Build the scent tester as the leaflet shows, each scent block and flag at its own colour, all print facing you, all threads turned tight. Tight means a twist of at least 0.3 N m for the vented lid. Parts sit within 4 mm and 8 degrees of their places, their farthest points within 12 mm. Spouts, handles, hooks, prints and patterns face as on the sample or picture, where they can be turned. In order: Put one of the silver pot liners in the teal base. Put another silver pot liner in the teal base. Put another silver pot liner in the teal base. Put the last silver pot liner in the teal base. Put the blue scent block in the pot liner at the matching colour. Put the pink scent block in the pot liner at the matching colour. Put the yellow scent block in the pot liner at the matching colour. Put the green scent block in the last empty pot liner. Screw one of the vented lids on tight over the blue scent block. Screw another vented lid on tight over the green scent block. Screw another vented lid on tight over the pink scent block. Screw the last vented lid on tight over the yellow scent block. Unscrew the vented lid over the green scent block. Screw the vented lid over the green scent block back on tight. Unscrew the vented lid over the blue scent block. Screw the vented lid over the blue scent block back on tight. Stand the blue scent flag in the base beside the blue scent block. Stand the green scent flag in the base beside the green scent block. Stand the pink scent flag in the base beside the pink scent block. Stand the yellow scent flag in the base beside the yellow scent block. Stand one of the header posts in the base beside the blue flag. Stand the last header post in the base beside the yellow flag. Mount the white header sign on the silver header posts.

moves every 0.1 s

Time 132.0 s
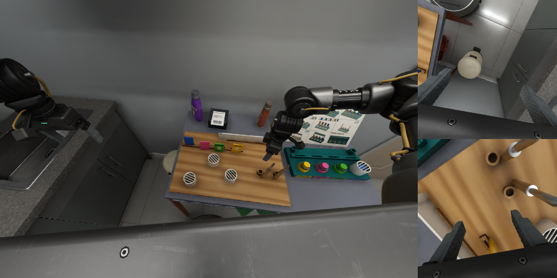C555 R567647332500600500465500406073e619552319 L395596315500600500400500497110e357512270

R446513481500474500500
R447514477500475500500
R450515476500476500500
R451517473500477501500
R454518472500479501500
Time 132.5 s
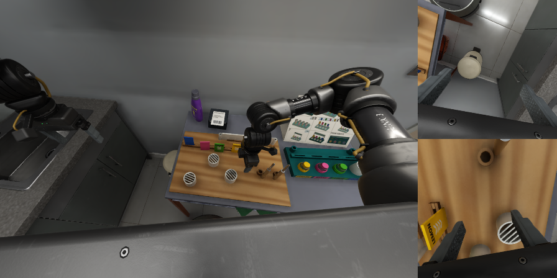C555 R540654321500600500509500400073e594560332 L395596315500600500400500497110e357512270

R461517474500483500500e451518510
R471515481500488500500e463514506
R483511489500494500500
hold
hold
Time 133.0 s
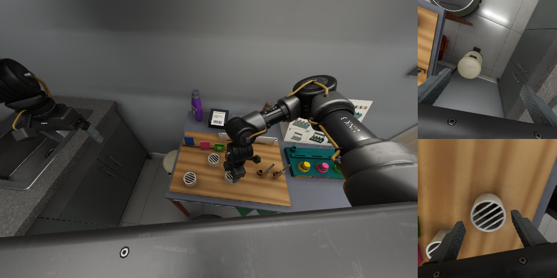C555 R527661312500600500527500404073e578566334 L395596315500600500400500497110e357512270

R501500500
hold
R499500500500499500500
hold
R500505500
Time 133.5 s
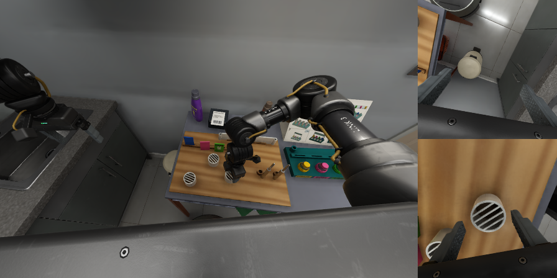C555 R527661312500600500528500404073e577566334 L395596315500600500400500497110e357512270

R501514499
R501521499
R501521499
R500515500500500500460
R500507500500500500460
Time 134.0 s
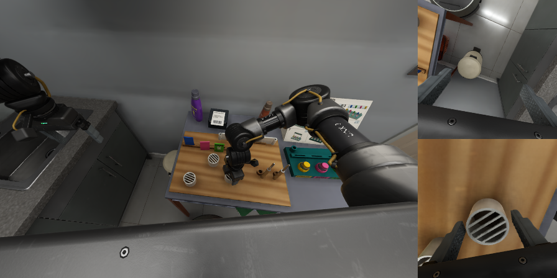C555 R527669312500600500528500404073e577573333 L395596315500600500400500497110e357512270

R500501500500500500460
R500499499500500501460
R500499500500500501490
R500500500500500500490
R500494500500500500490
